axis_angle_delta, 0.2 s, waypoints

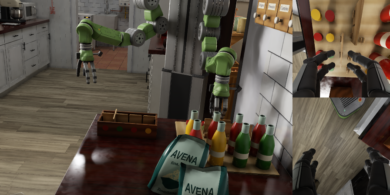R 419 -350 165, 0 0 -100, 49 87 0, 126, tips 18 -74 147, 18 74 147, -18 74 147, -18 -74 147. L 363 346 110, 0 -1 -100, 88 47 0, 32, tips 18 24 147, 18 -24 146, -18 -24 147, -18 24 146. Base. Camera 1609 632 604, -84 -43 -33, -48 88 6

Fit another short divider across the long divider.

right position: 0.0 0.0 0.0; index: 0.0 0.0 0.0; middle: 0.0 0.0 0.0
left position: -0.3 0.7 -0.4; rotation: 0.27 0.04 -0.96 1.6; gripper: 3.2; thumb: 0.0 -0.1 0.0; index: 0.0 0.0 0.1; middle: 0.0 0.0 0.0; ring: 0.0 0.0 0.1
